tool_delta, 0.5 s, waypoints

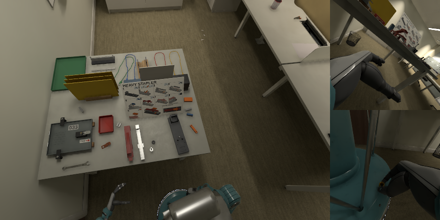R 307 1677 -117, -17 87 -47, -94 0 34, 3, tips 15 34 124, 16 59 125, 7 44 65. L -205 1214 -66, 93 14 34, 36 -9 -93, 96, tips 15 12 123, 21 -106 124, 4 -106 125. Base. Camera 1966, 4 91 42, 100 -5 0

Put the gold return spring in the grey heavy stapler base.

R497500494500500500497t501512497i502490496m500500497 B500500500
